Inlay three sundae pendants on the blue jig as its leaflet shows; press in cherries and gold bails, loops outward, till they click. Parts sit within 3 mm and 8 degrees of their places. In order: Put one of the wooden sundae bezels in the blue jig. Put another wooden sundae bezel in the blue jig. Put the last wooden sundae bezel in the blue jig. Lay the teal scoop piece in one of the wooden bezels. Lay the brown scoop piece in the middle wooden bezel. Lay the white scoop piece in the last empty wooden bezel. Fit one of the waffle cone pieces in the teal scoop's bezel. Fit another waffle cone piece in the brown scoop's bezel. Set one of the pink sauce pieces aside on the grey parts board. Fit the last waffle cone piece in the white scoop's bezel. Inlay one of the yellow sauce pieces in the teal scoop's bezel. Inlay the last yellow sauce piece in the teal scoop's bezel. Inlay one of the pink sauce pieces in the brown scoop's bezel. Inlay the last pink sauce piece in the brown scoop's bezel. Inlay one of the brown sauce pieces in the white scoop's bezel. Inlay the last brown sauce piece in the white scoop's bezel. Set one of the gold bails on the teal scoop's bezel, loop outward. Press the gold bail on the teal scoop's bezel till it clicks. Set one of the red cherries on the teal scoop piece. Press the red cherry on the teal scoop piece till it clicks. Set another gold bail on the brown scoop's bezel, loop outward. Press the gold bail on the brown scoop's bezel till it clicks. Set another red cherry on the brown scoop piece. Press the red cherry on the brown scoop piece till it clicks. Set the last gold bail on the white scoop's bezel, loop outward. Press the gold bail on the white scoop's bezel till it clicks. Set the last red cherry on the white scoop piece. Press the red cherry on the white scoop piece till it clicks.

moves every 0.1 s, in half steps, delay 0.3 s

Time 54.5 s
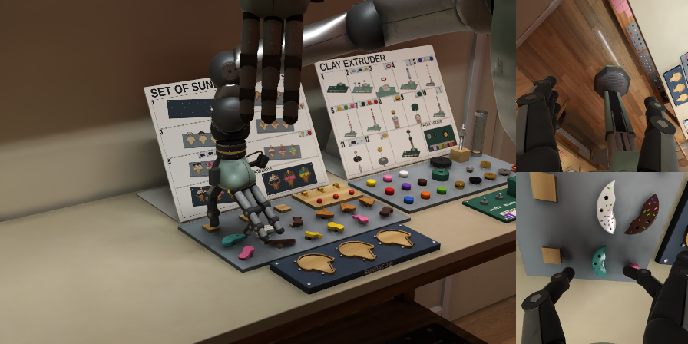C521 R491683646505600496575494434066t500451645i523602629m500535637r477602629e554582657 L506567489500600500504500600126t500576645i523426647m500426647r477426647e559486434

Rt500509489m500495500
Rt500510492m500496500
Rt500508496
Rt500507499
Rt500506500
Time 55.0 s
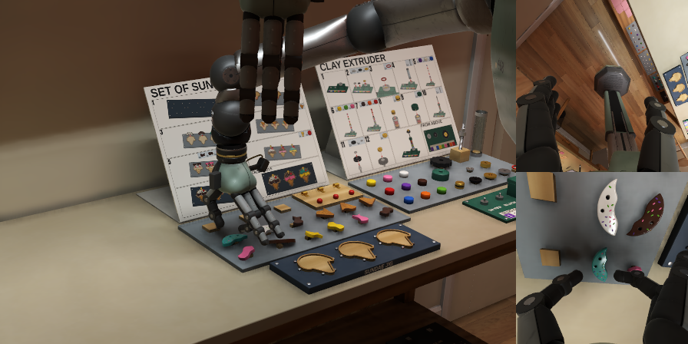C521 R491684646504600497575495434039t500466632i523602629m500523631r477602629e555582657 L506567489500600500504500600126t500576645i523426647m500426647r477426647e559486434

Rm500499499
R502502498t500501500m500500499
R500506500
R500508500t500500499i500499501m500498500r500498502
R500508500i500498502m500498500r500496503
